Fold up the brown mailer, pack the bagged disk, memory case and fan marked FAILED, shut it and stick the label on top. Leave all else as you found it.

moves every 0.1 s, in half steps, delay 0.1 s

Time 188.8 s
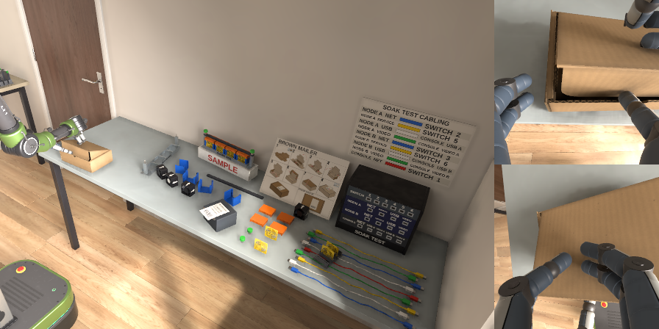C533 R288754685491587549581535453009t500486646i512513646m488512646e287695567 L267768680547566559583491445098t500558646i512442647m488443646e181697592

hold
hold
Rm500504502
L497498495502500501500
Rm500505502 L488488477t500500501
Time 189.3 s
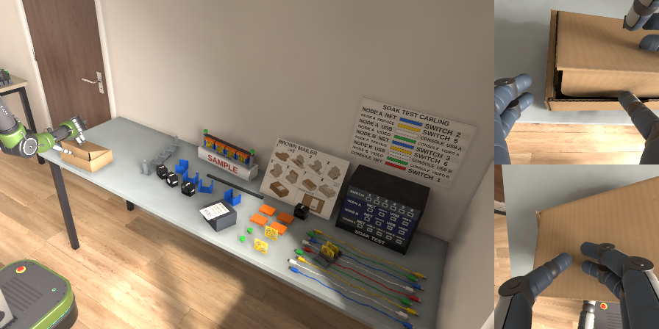C533 R288755685492587549582534453010t500486646i512513646m488512646e286695567 L267768680547566559583490445098t500557645i512442647m488443646e181697592

R499504496 L475476459t500500501
R498512493503500499500 L452460451t500501500
R497520491505502497500 L434446456
R495532488508500496500 L422438463
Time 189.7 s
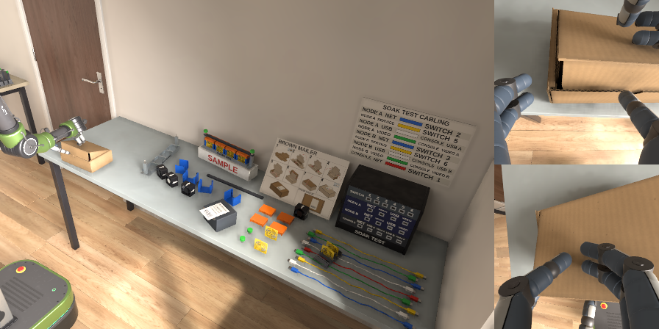C533 R287756684492586550582535454010t500486646i512513646m488512646e286695566 L263764675546566559583491445098t500558646i512442647m488443646e175696584

R493536487509500497500m500506502 L420438469
R495538490509500497500 L440454477
R497534491508500496500
R500526494
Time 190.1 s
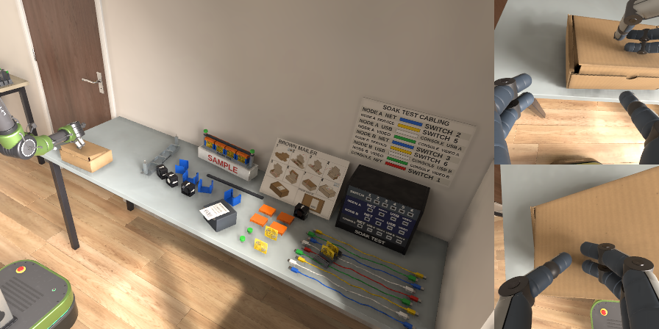C533 R287760683493584553582535455010t500486646i512513646m488513647e286695565 L252756670547566559583491445099t500558646i512442647m488443646e172695575

R499518496 L496496499
R501512498
R500508500
hold
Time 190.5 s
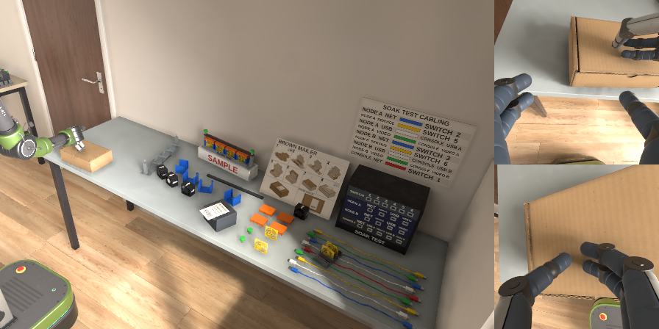C533 R287764683494584555583535456010t500486646i512513646m488513647e286695565 L251755670546566559583491445099t500558646i512442647m488443646e171694574

R500498500
R501472498
R500442500
R500418500m500501501
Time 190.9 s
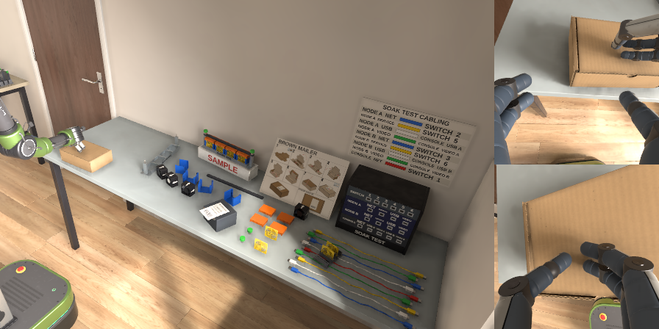C533 R287764683494584555583535456011t500486646i512513646m488516647e286695565 L251755670546566559583491445099t500558646i512442647m488443646e171694574

R499410497m500497499
R499432497m500496499
R499460496
Rm500498499
